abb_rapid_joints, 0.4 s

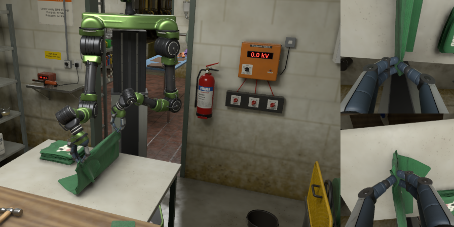R joints 12 15 95 37 -98 113, 568 -263 999, -1 -3 -100, -44 -90 3, 0, tips 0 -11 145, 12 6 147, -12 7 147. L joints -58 -15 128 34 -89 129, 189 -79 1000, -2 -2 -100, -44 -90 3, 0, tips 0 9 145, 12 -5 147, -12 -5 146. Torso joints 749. Base. Camera 2044 -66 1768, -93 15 -33, 15 99 4
T_ROB_R: MoveAbsJ [12.1,15.4,95.4,37.4,-98.1,113.5], vmax, fine, tool0;
T_ROB_R: g_MoveTo 0.2;
T_ROB_R: Set_thumb [0.0,-10.6,145.2];
T_ROB_R: Set_index [11.5,6.2,146.5];
T_ROB_R: Set_middle [-11.5,7.1,146.8];
T_ROB_L: MoveAbsJ [-58.4,-14.7,128.4,34.2,-88.6,129.3], vmax, fine, tool0;
T_ROB_L: g_MoveTo 0.0;
T_ROB_L: Set_thumb [0.0,8.7,145.1];
T_ROB_L: Set_index [11.5,-5.2,146.8];
T_ROB_L: Set_middle [-11.5,-4.6,146.5];
Set_torso [748.6];
Set_base [0.0,0.0,0.0];

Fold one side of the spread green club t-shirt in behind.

T_ROB_R: MoveAbsJ [10.1,16.6,96.2,33.8,-99.8,115.9], vmax, fine, tool0;
T_ROB_R: g_MoveTo 0.0;
T_ROB_R: Set_thumb [0.0,15.4,130.5];
T_ROB_R: Set_index [11.5,-14.0,135.8];
T_ROB_R: Set_middle [-11.5,-13.0,135.9];
T_ROB_L: MoveAbsJ [-55.4,-15.9,130.1,38.1,-88.5,127.3], vmax, fine, tool0;
T_ROB_L: Set_thumb [0.0,-15.7,131.0];
T_ROB_L: Set_index [11.5,15.0,136.3];
T_ROB_L: Set_middle [-11.5,15.1,136.2];
Set_base [0.0,0.1,0.0];
